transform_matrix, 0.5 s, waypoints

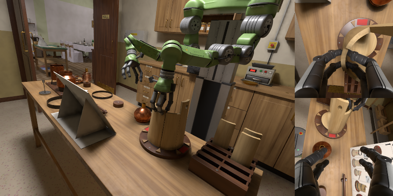R 542 -250 273, 32 53 -78, 93 -1 38, 83, tips 18 -50 147, 18 50 147, -18 50 147, -18 -50 147. L 628 36 203, 7 0 -100, -100 1 -7, 4, tips 18 10 145, 18 -10 146, -18 -10 146, -18 11 145. Base. Camera 1134 391 484, -71 -61 -35, -68 72 11
right matrix: -0.195 0.927 0.321 0.542 0.848 -0.005 0.530 -0.250 0.493 0.376 -0.785 0.273; gripper: 0.083; thumb: 0.018 -0.050 0.147; index: 0.018 0.050 0.147; middle: -0.018 0.050 0.147; ring: -0.018 -0.050 0.147
left matrix: -0.010 -0.998 0.068 0.628 -1.000 0.010 0.001 0.036 -0.002 -0.068 -0.998 0.203; gripper: 0.004; thumb: 0.018 0.010 0.145; index: 0.018 -0.010 0.146; middle: -0.018 -0.010 0.146; ring: -0.018 0.011 0.145
base: 0.000 0.000 0.000

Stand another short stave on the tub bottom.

right matrix: -0.195 0.927 0.321 0.542 0.848 -0.005 0.529 -0.250 0.492 0.375 -0.785 0.273; middle: -0.018 0.049 0.147
left matrix: -0.010 -0.998 0.068 0.626 -1.000 0.010 0.001 0.036 -0.002 -0.068 -0.998 0.196; gripper: 0.000; thumb: 0.018 -0.021 0.124; index: 0.018 0.034 0.111; middle: -0.018 0.034 0.111; ring: -0.018 -0.033 0.112
